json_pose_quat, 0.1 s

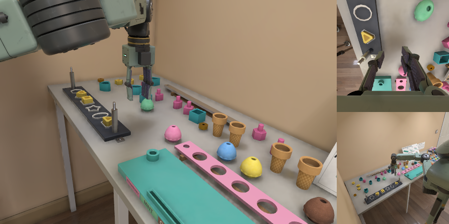R 717 -35 119, 0 0 -100, 99 -14 0, 44. Base. Camera 317 -612 370, 62 67 -41, 75 -66 6
{"arm": {"position": [0.717, -0.035, 0.119], "rotation": [0.000, -0.753, -0.658, -0.001], "gripper": 0.044}, "base": [0.000, 0.000, 0.000]}

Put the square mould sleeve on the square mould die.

{"arm": {"position": [0.718, -0.034, 0.117], "rotation": [0.001, -0.753, -0.658, 0.000]}, "base": [0.038, 0.030, -0.033]}
